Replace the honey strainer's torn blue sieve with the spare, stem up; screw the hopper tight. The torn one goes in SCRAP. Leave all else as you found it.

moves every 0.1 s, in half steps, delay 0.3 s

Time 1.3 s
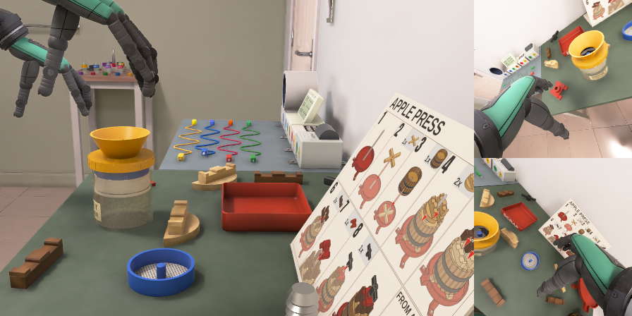C517 R457521400500600501597499525096t515488623i521606624m504606625r487607622l472604602e438487308 L413545481500600500403500475096t515512623i521394624m504394625r487393622l472396602e328553463

hold
B500502499
B502509496
B503518493
B505528489
B507537485
B509545482
B510551479
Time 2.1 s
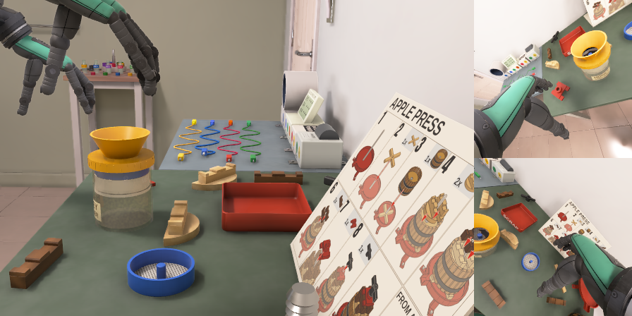C517 R458521402500600501597499524096t515488623i521606624m504606625r487607622l472604602e438487310 L415545484500600501403500476096t515512623i521394624m504394625r487393622l472396602e329553467

B510556477
B511560475
B512563474
B513564474
B513564474
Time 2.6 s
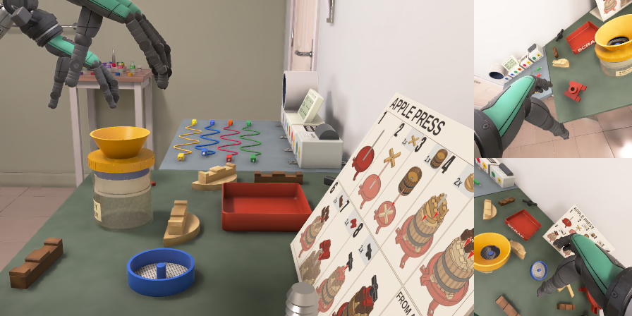C517 R460521420500600501599499517096t515488623i521606624m504606625r487607622l472604602e434487328 L423545505500600501401500483096t515512623i521394624m504394625r487393622l472396602e335553491

B512563475
B512560475
L499498498 B511555477
B509549480
B507543483
